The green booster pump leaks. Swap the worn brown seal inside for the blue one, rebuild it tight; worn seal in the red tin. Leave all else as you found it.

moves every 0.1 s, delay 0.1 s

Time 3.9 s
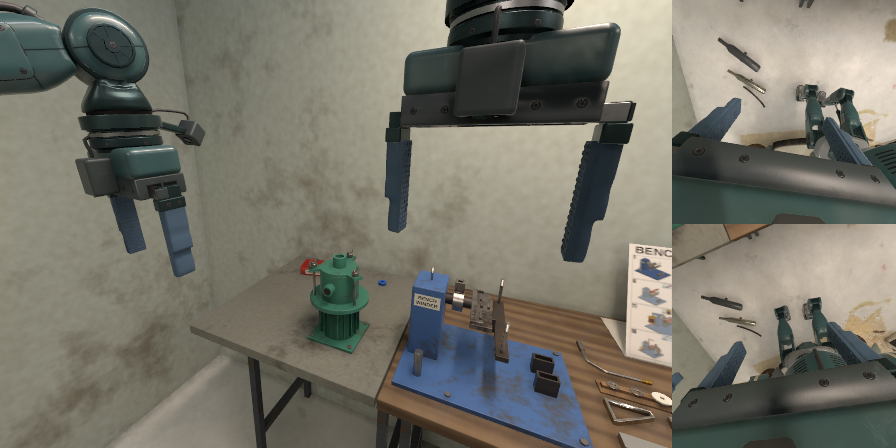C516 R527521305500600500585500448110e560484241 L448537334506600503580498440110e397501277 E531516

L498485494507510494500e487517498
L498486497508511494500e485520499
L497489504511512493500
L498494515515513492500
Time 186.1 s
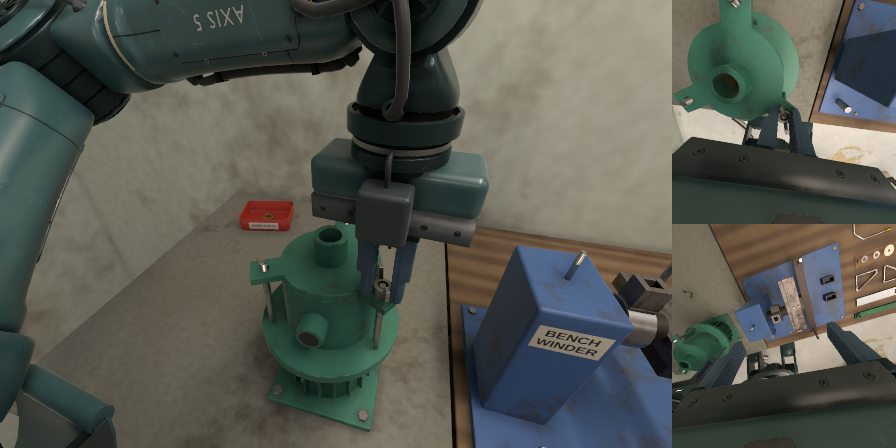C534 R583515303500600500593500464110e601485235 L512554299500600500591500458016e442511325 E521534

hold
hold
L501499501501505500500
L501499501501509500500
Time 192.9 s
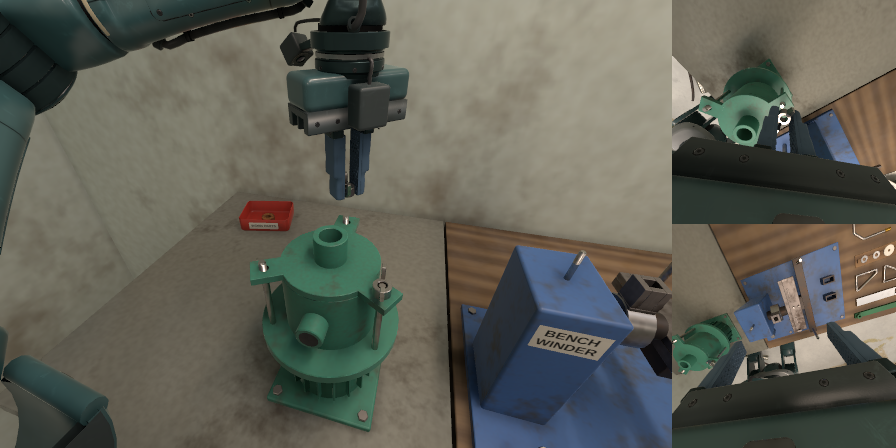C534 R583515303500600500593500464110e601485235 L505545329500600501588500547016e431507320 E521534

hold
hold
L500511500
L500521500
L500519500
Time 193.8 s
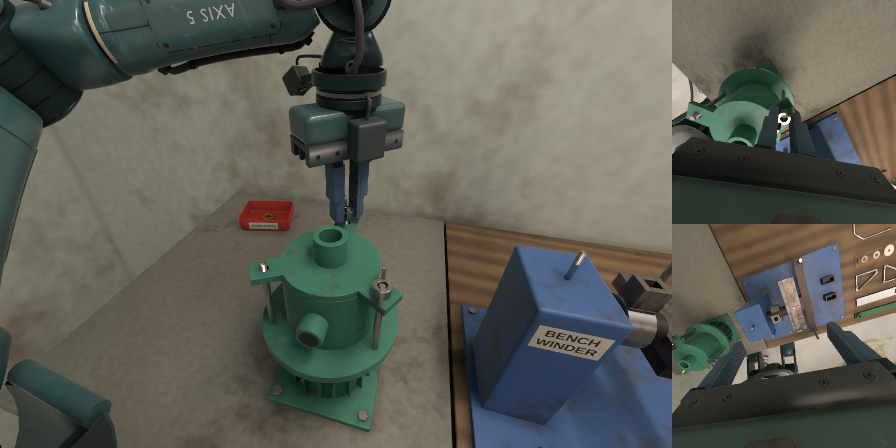C534 R583515303500600500593500464110e601485235 L505553328500600500588500547016e430510322 E521534

hold
hold
L501501500
L501502500500500500526
hold
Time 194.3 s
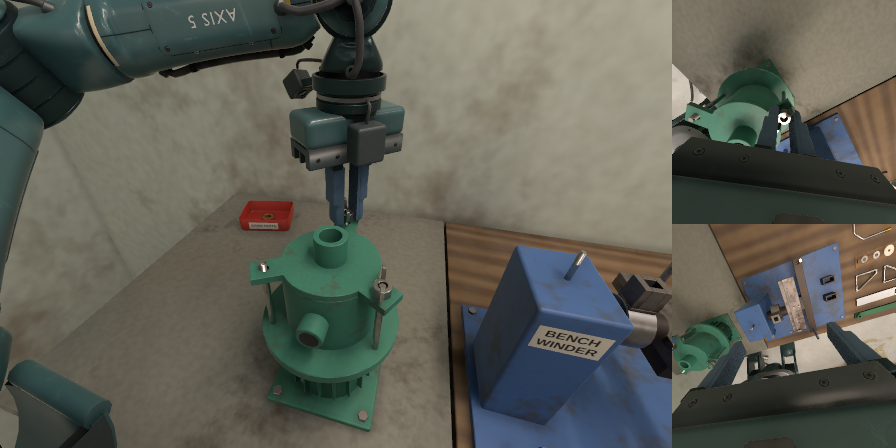C534 R583515303500600500593500464110e601485235 L505554328500600500588500547016e430511322 E521534

hold
hold
hold
hold
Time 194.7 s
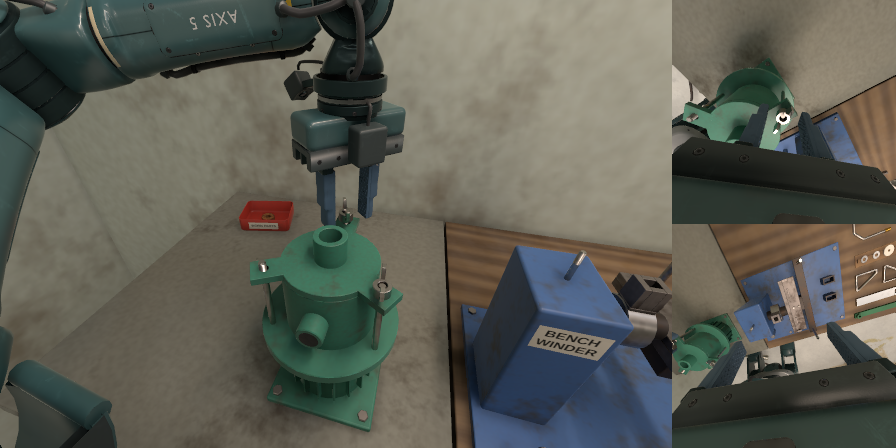C534 R583515303500600500593500464110e601485235 L505554328500600500588500547042e430511322 E521534

L500500503
L501498514
L505497525e508499502
L513498523e516498503
L520500512e521497503
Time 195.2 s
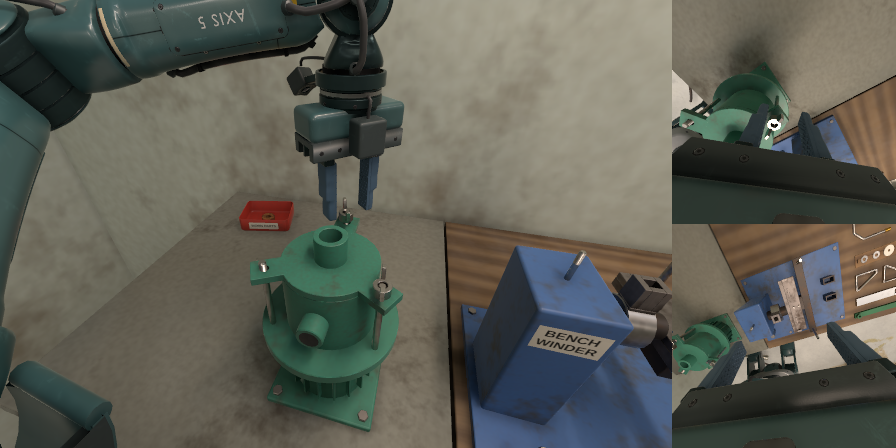C534 R583515303500600500593500464110e601485235 L506553334500600500588500547042e432511323 E521534

L523500497
L522500484
L512500475
L500500473
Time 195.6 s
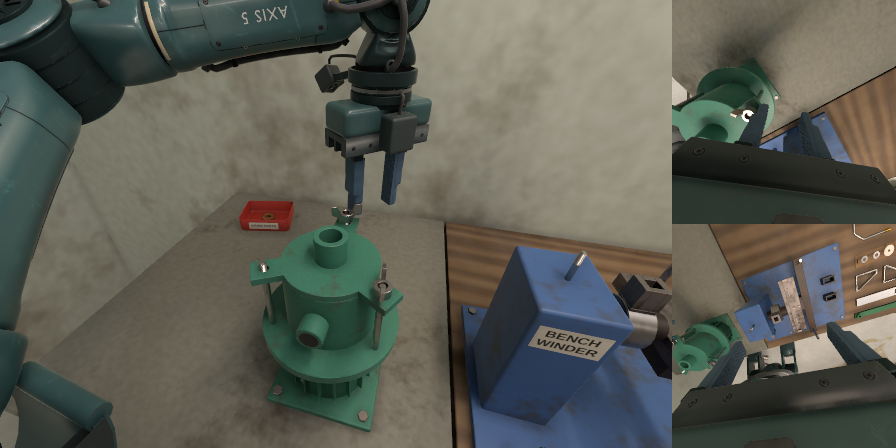C535 R583515303500600500593500464110e601485234 L514553334500600500588500547042e440509323 E521534

L487500481
L478500492
L476500507
L480500520
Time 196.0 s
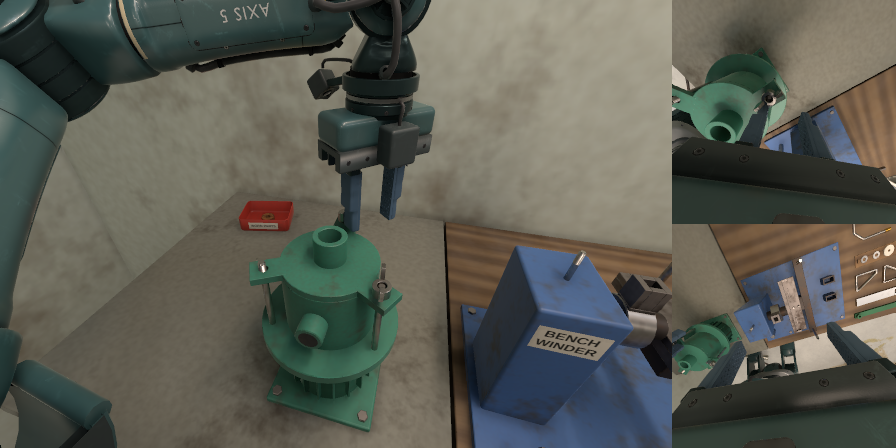C535 R583515303500600500593500464110e601485234 L510553326500600500588500547041e435509323 E521534

L492500528
L505501527e508500502
L517501515
L524500502
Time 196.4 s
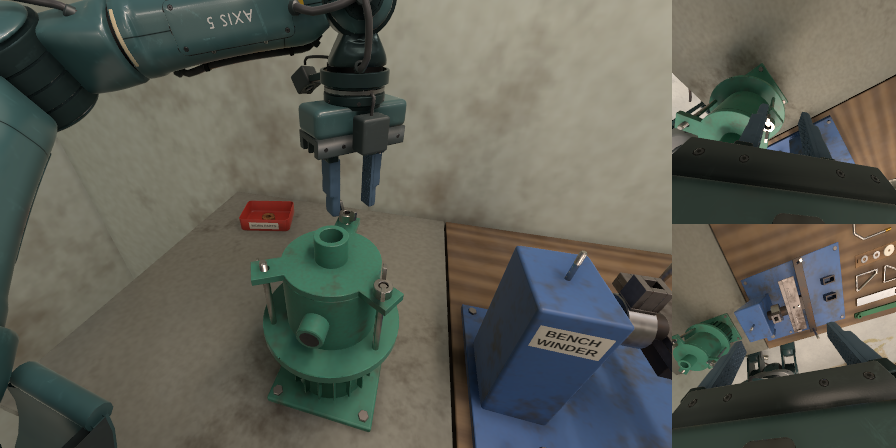C534 R583515303500600500593500464110e601485235 L507554335500600499588500547042e434511323 E521534

L523500487
L516500476
L503500473
L490500478
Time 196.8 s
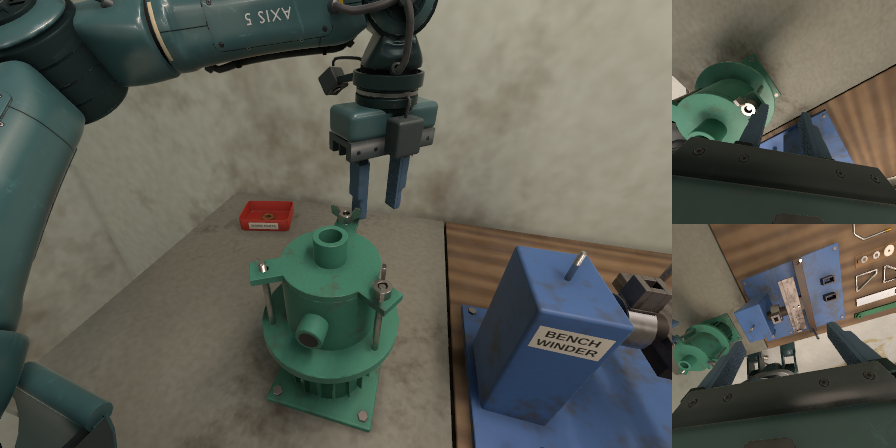C535 R583515303500600500593500464110e601485234 L515554331500600500588500547042e441509323 E521534

L480500491
L476500503
L480500517
L487500527
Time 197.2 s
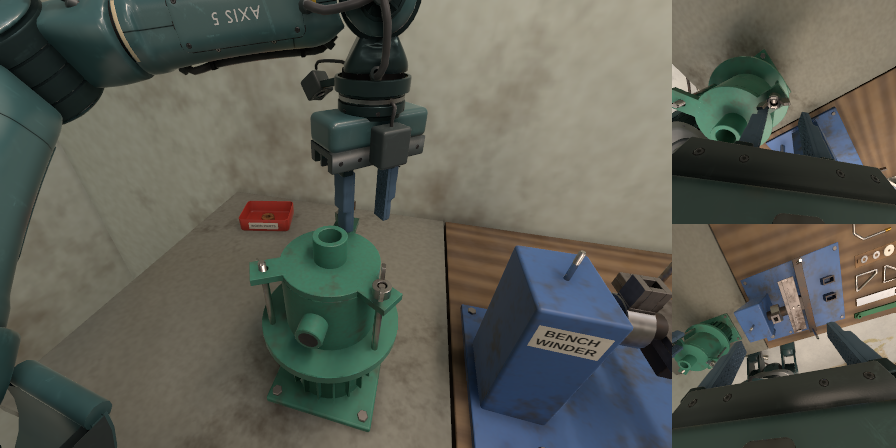C534 R583515303500600500593500464110e601485235 L509554327500600500588500547041e434510323 E521534

L500500528e505500501
L513500520
L523500505
L526500492
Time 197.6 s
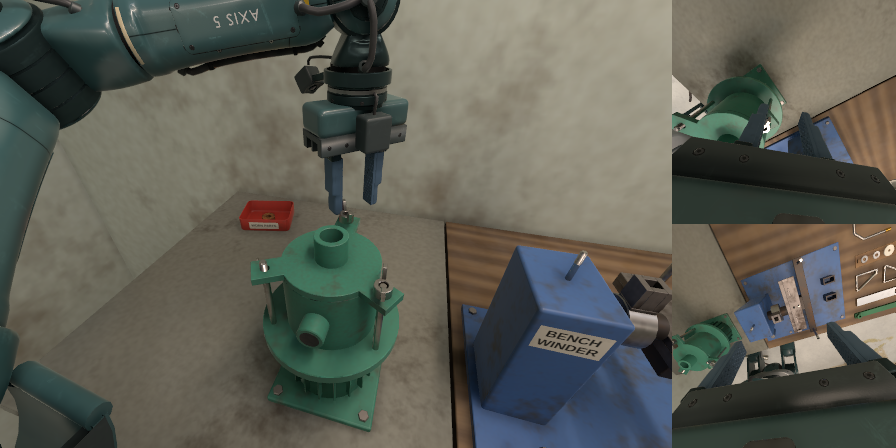C534 R583515303500600500593500464110e601485235 L508553336500600500588500547042e435511323 E521534

L519500479
L507500473
L493500475
L482501486
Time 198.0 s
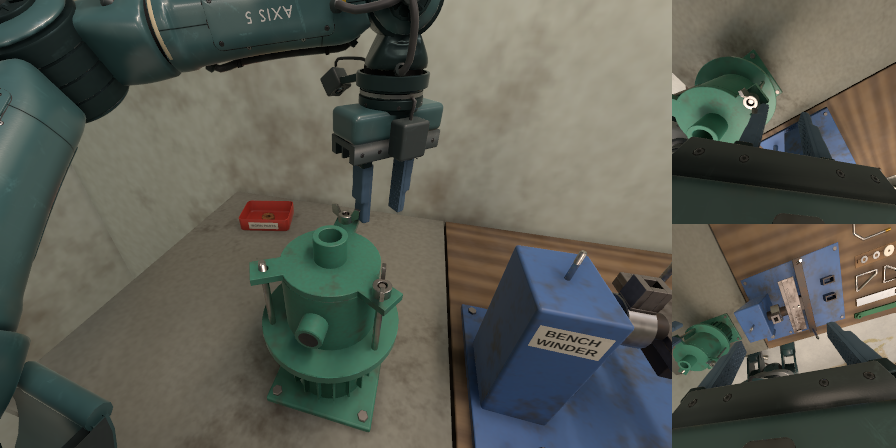C535 R583515303500600500593500464110e601485235 L515554329500600500588500547041e440509323 E521534

L477500500
L477500514
L486500524
L497500529e501502501
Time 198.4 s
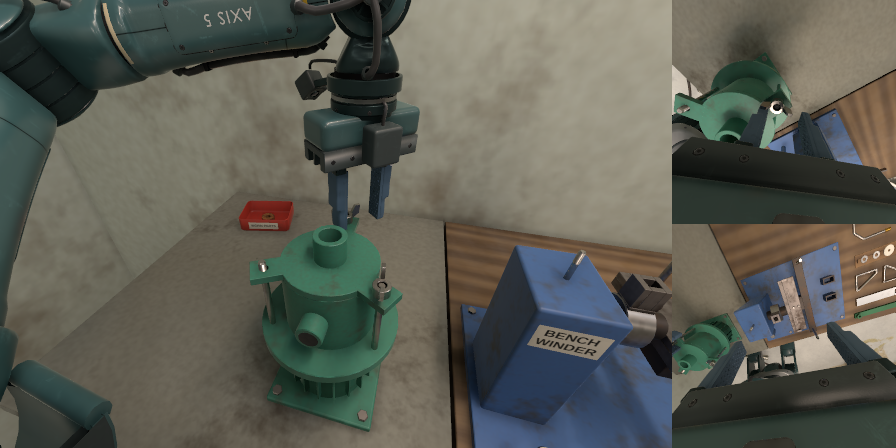C534 R583515303500600500593500464110e601485235 L507554328500600500588500547042e432511323 E521534

L511500522
L521500510
L524500495
L521500482
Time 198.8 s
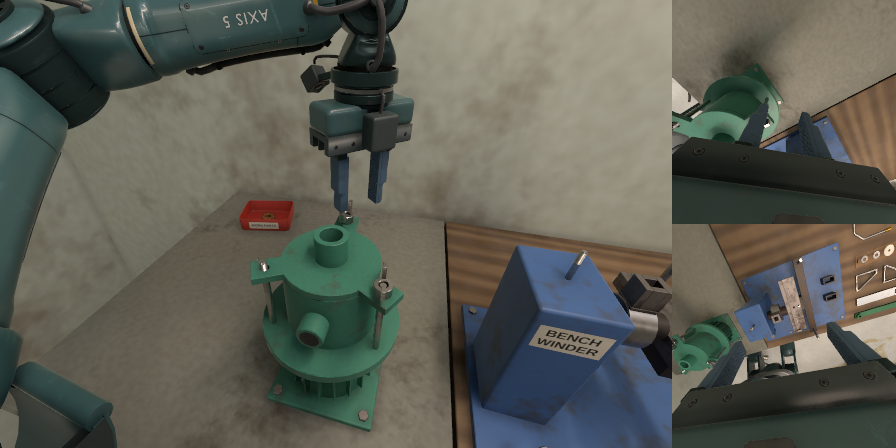C534 R583514303500600500593500464110e601485235 L510554337500600500588500547042e437511324 E521534

L510500474
L498500473
L484501483
L477501496
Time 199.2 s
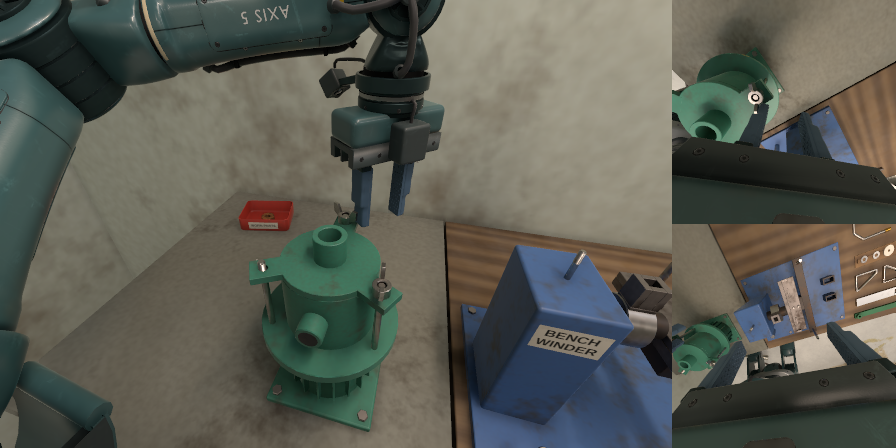C534 R583515303500600500593500464110e600485235 L514554328500600500588500547041e439509323 E521534

L477500511e479503497
L481500519500500500493
L488500510
L495501496
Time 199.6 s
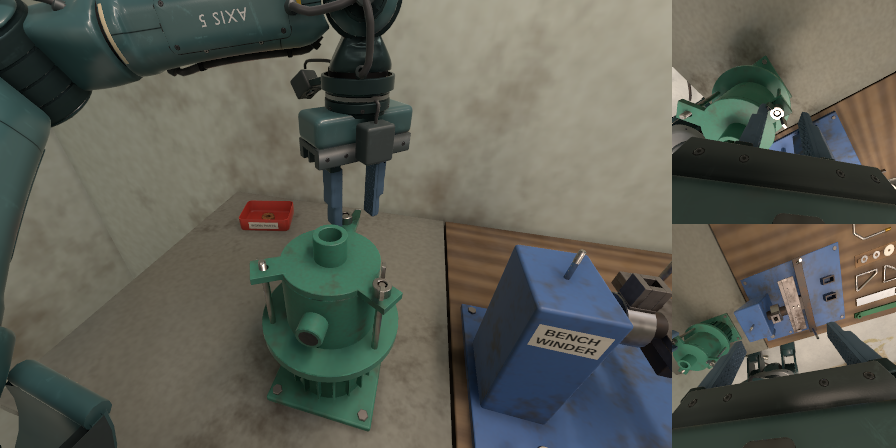C534 R583514303500600500593500464110e601485235 L506554330500600500588500547041e431510322 E521534

L500501492
L500500496
hold
L500500500500500500466
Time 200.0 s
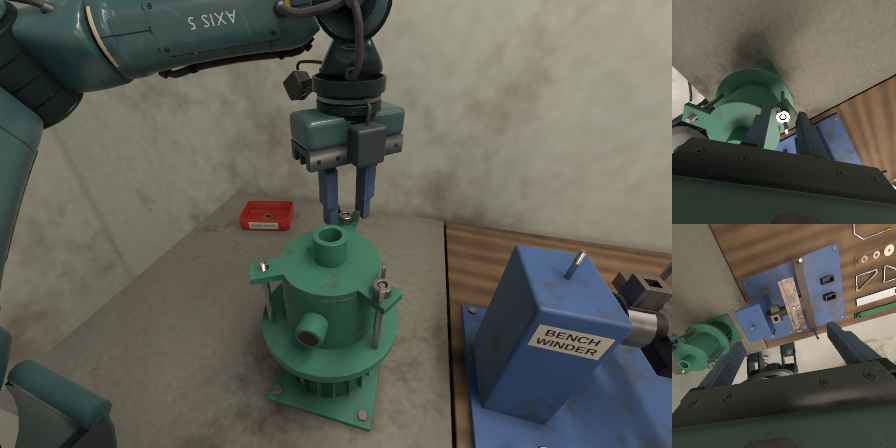C534 R583514303500600500593500464110e601485235 L505554328500600500588500547034e430511322 E521534

hold
hold
hold
hold
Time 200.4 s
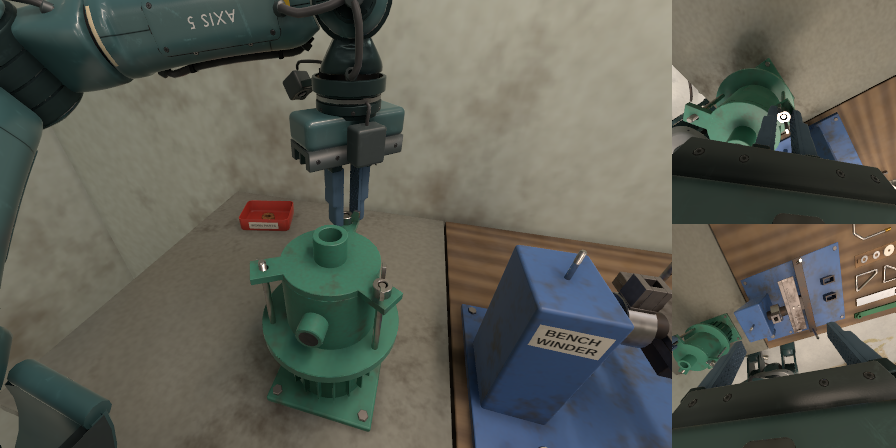C534 R583514303500600500593500464110e601485235 L505554328500600500588500547017e430511322 E521534

hold
L501500501500504500500
L501500501500523500500
L501500501500544500500
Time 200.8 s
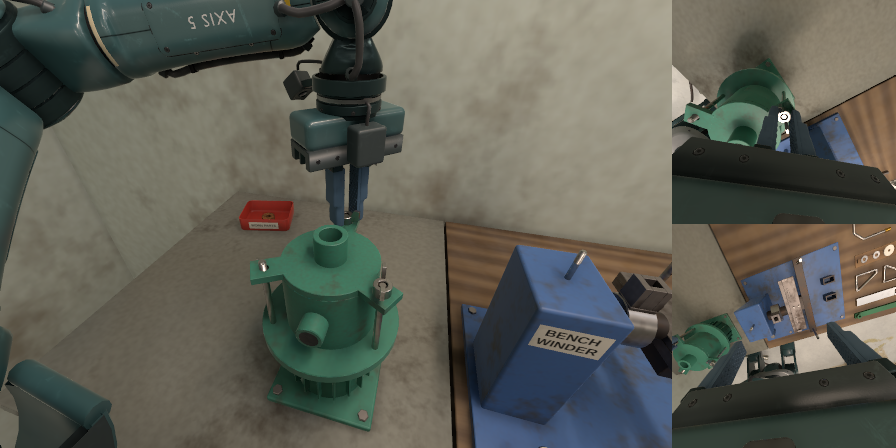C534 R583514303500600500593500464110e601485235 L505554328500600500589500545016e430511322 E521534

L501500501500554500500e501509505
L501500501500557500500
L501500501501557500500
L501500501501553500500e501509504
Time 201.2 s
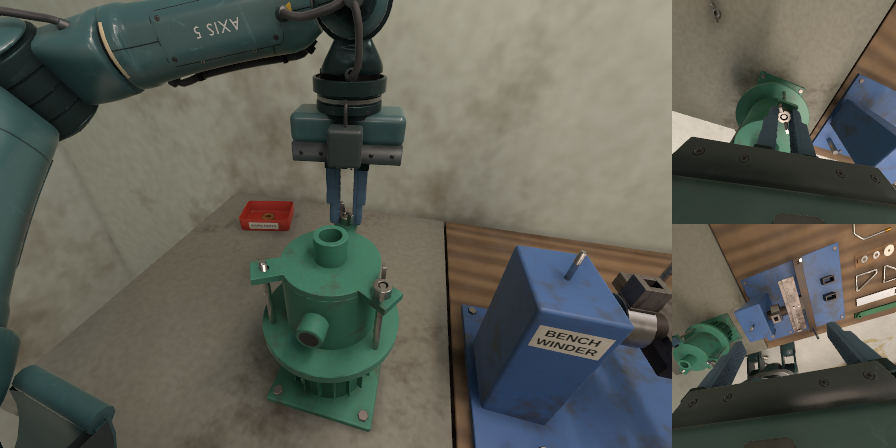C534 R583515303500600500593500464110e601485235 L505554328499600500597501476016e431515324 E521534

L501500501500534500500
hold
L501500501500504500500
hold
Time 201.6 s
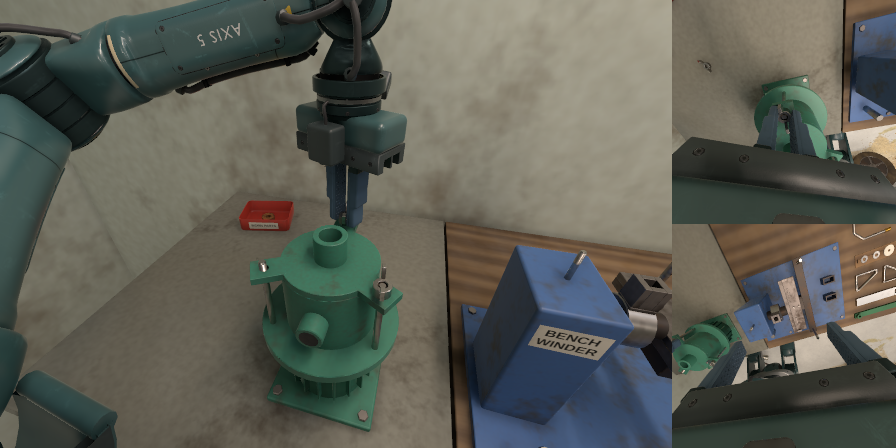C534 R583515303500600500593500464110e601485235 L504554328499600500575500433016e432517325 E521534

hold
L501500501501502499520
hold
L501500500500501500500
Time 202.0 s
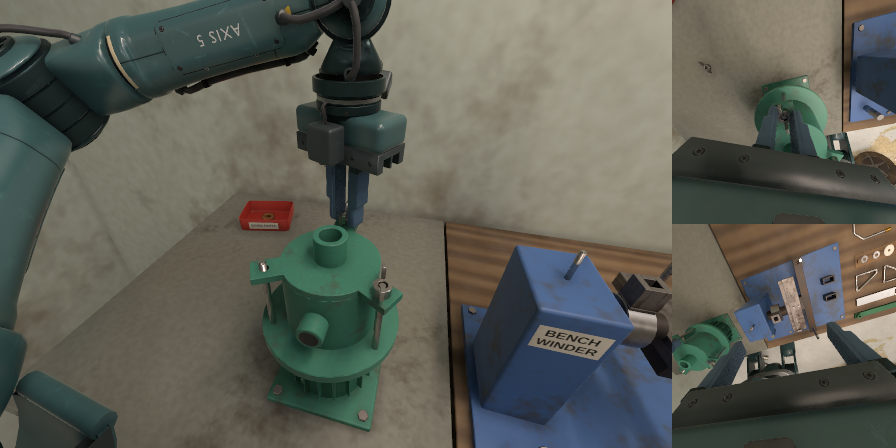C534 R583515303500600500593500464110e601485235 L505554328500600500574500432022e431517325 E521534

hold
L500498500
L500487500
L499475501e501483493
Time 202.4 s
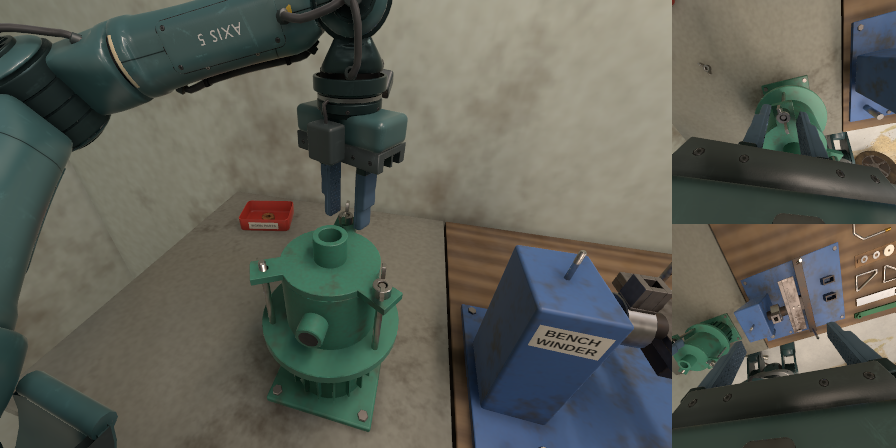C534 R583515303500600500593500464110e601485235 L505553328500600500573500432036e432517325 E521534

L493472505500495500500e495478489
L484478511500489500500e487482488
L472495520500483500500e477496491
L463510528500480500500e469509493
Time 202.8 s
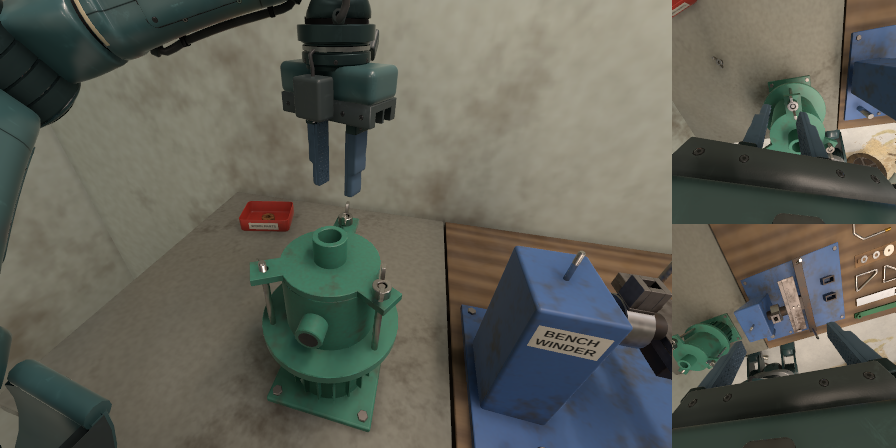C534 R583515303500600500593500464110e601485235 L500544332500600500580500440036e430510322 E521534

L459520531500478500500e467516494
L460524530500478500497
L462529529500478500500
L463534529500478500500
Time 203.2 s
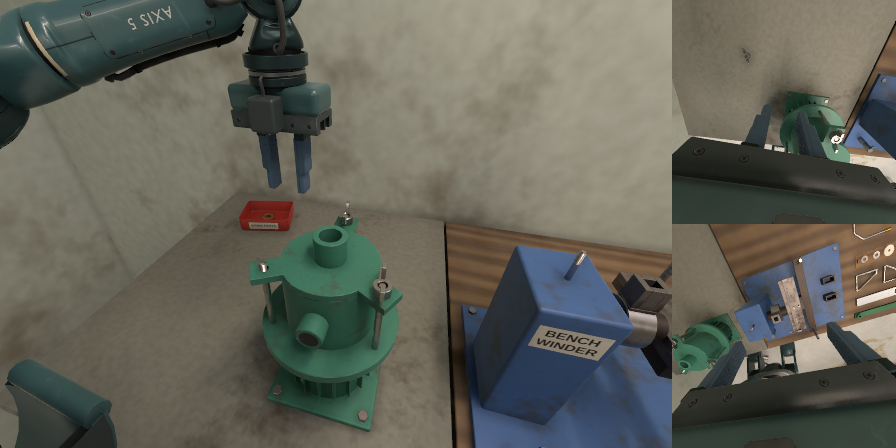C534 R583515303500600500593500464110e601485235 L483552345500600500595500469033e416516319 E521534

L466536526500478500500
L469540524500478500500
L474544521501478500500e483518494
L478547518501478500500e487515495
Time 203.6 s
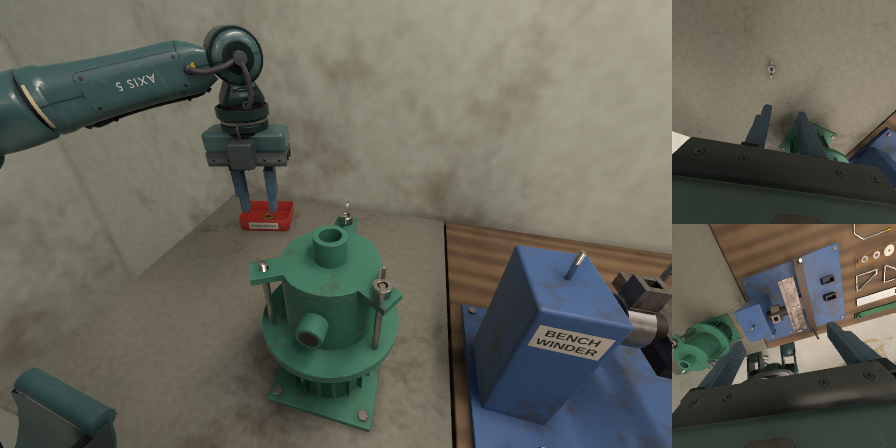C534 R583515303500600500593500464110e601485235 L469569356500600499600500502033e406525317 E521534

L483551513500478500500
L487552510500478500500
L492546506500481500500
L497535503500486500500
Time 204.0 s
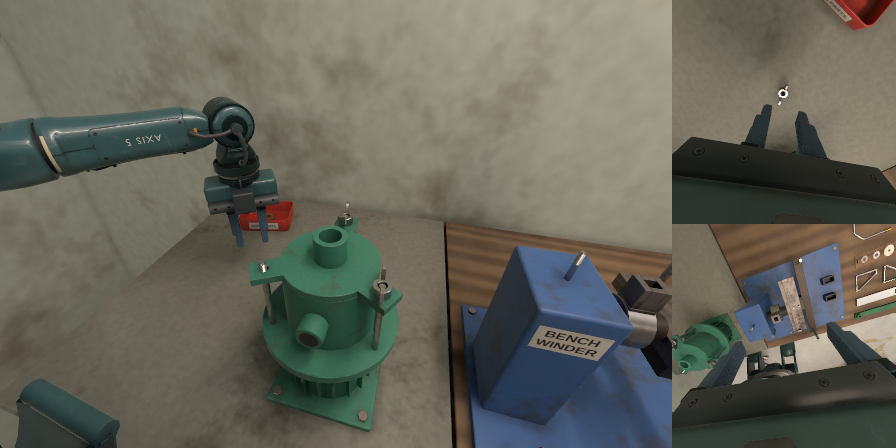C534 R583515303500600500593500464110e601485234 L462591361500600500594500534033e402533315 E521534

L499519501501492500500
L500506500
hold
hold
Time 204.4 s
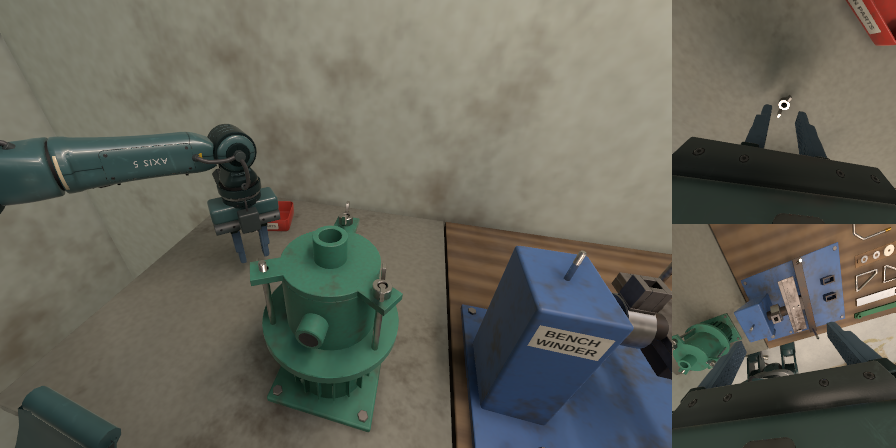C534 R583515303500600500593500464110e601485235 L461598361500600500590500543033e401536316 E521534

L501518501500496500500
L501534501500491500500
L500530500
L500513500
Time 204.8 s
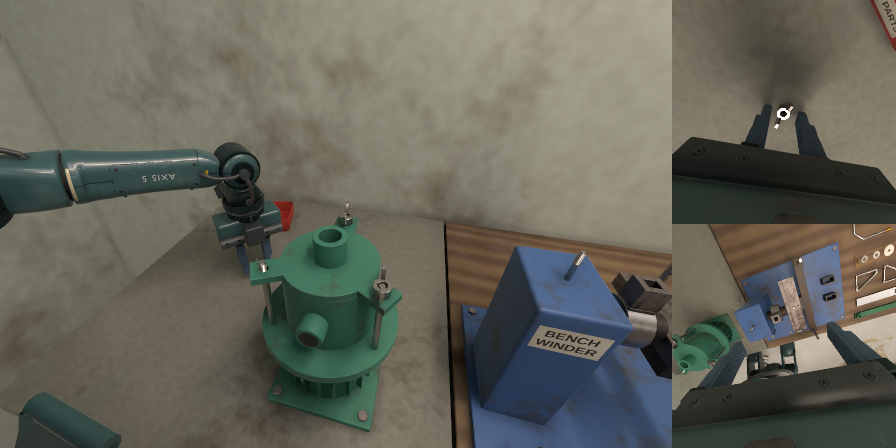C535 R583515303500600500593500464110e601485234 L462607361500600500587500550033e402538316 E521534

L500503500
hold
L500503500499499500467
hold
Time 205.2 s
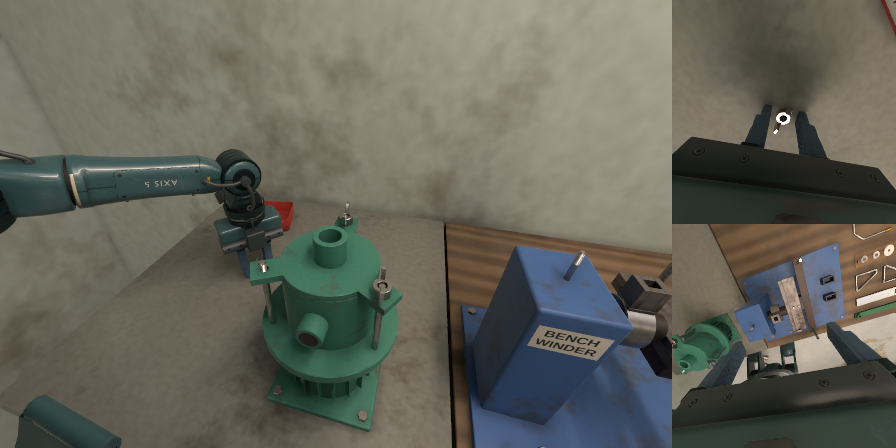C534 R583515303500600500593500464110e601485235 L462608362500600500586500550033e402539317 E521534

L501502500500500499500
hold
hold
hold
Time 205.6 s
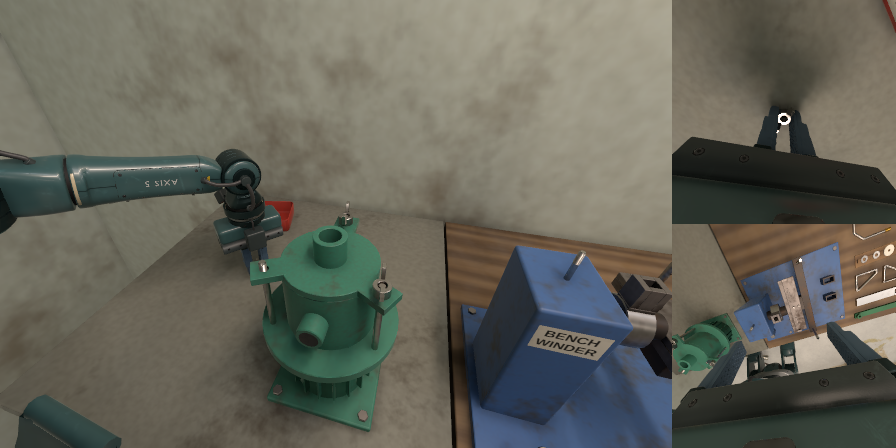C534 R583515303500600500593500464110e601485235 L462608361500600500586500551016e402539317 E521534

L500501500
L500490500e500492499
L501477498e498489497
L504462491
L506455484500501500500
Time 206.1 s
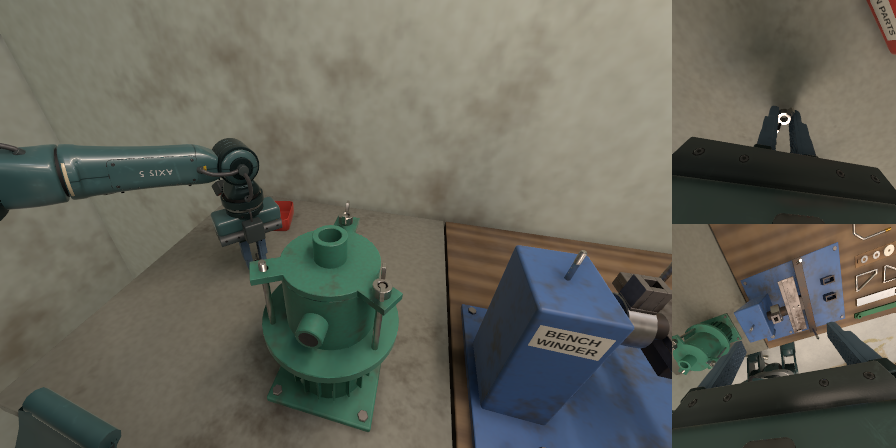C534 R583515303500600500593500464110e601485235 L462602361500600500586500551016e402536316 E521534

L508452478
L510456473
L512459470499501500500
L513461468
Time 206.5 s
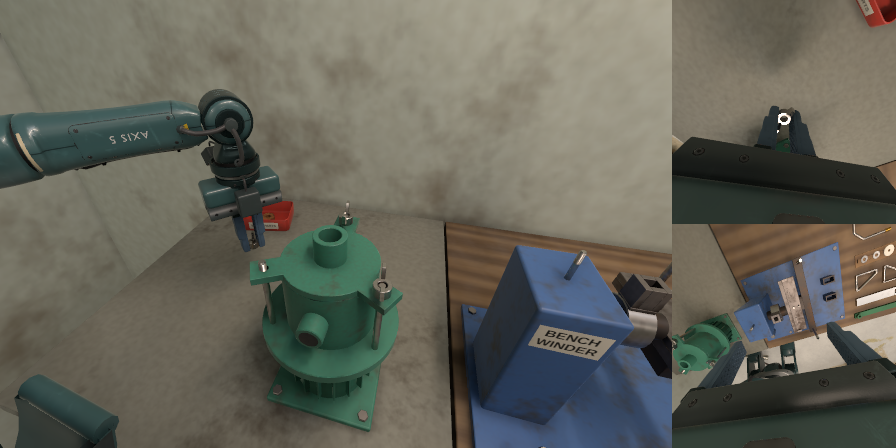C534 R583515303500600500593500464110e601485235 L466582351500600500587500550016e400532314 E521534

L514463466500501501500e502483497
L514464464500501501500e504482498
L514465463499501500500e505482498
L515467463
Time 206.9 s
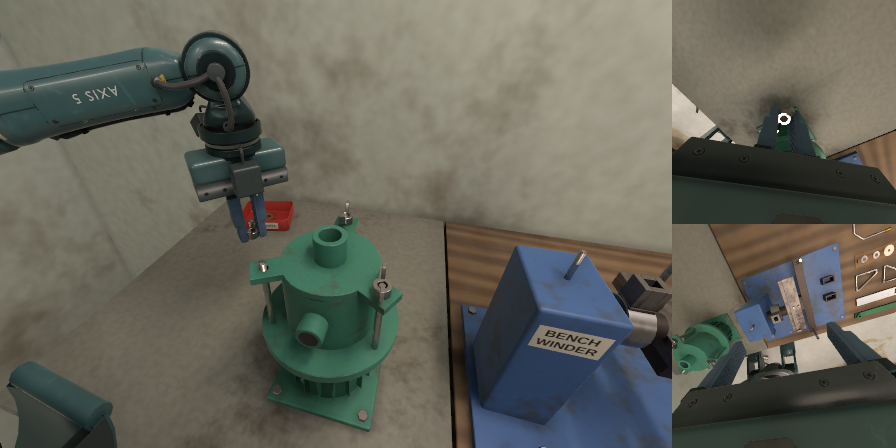C534 R583515303500600500593500464110e601485235 L472566336500600501587500549016e401525312 E521534

L515467462499501500500
L515468461500501500500
L516470461500501500500
L515473462
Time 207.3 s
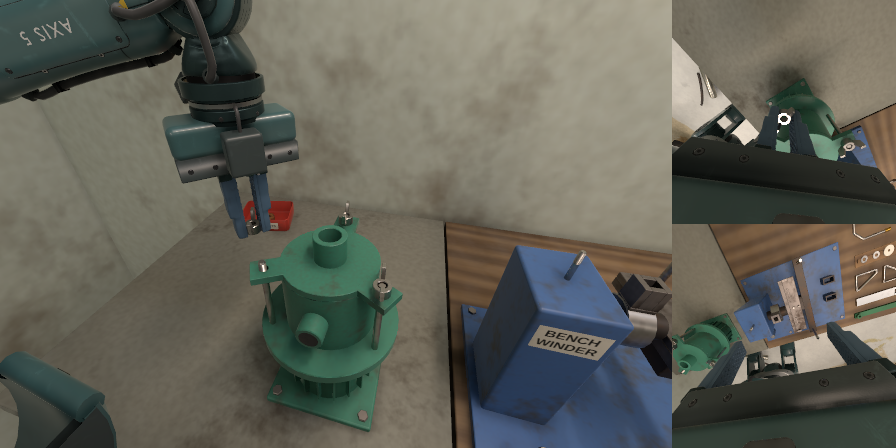C534 R583515303500600500593500464110e601485235 L478551319500600501588500548016e405517312 E521534

L512483470e510481497
L509494479
L505499488
hold
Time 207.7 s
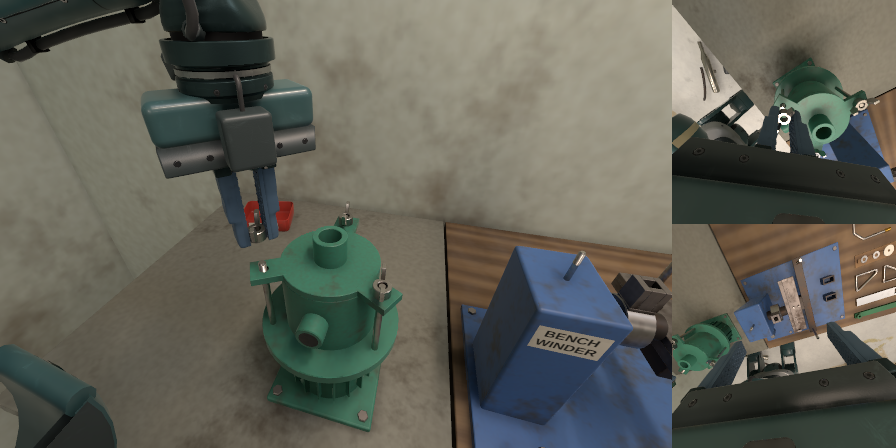C534 R583515303500600500593500464110e601485235 L483546308499600500588500547016e409509311 E521534

hold
hold
hold
L500511500
L500520500
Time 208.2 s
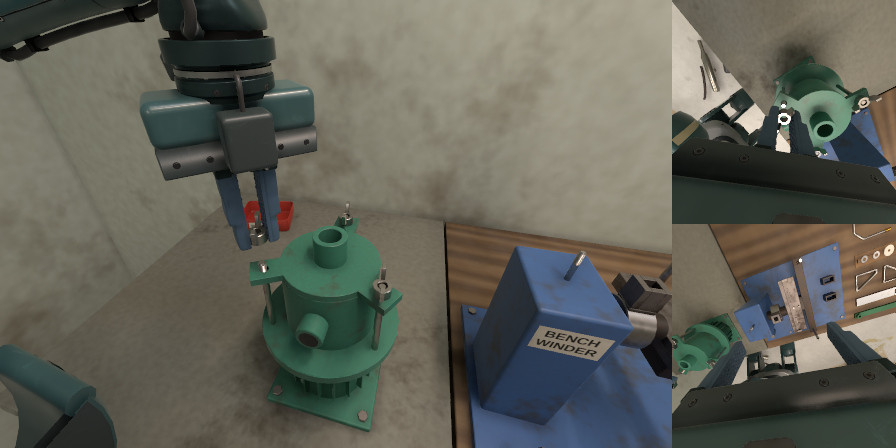C534 R583515303500600500593500464110e601485235 L483546307500600500588500547016e410509311 E521534

L500518500
L500510500
L500505500
L500504500
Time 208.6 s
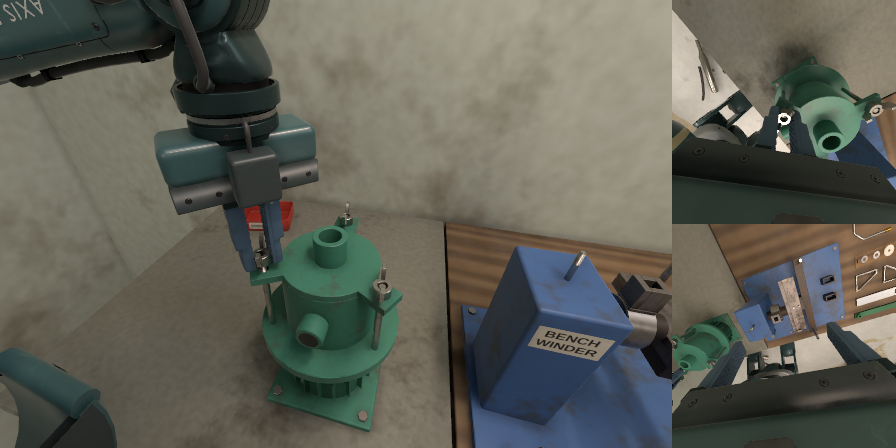C534 R583515303500600500593500464110e601485235 L483552307500600500588500547016e409511312 E521534

hold
hold
hold
L500501500
L500502500500501500526
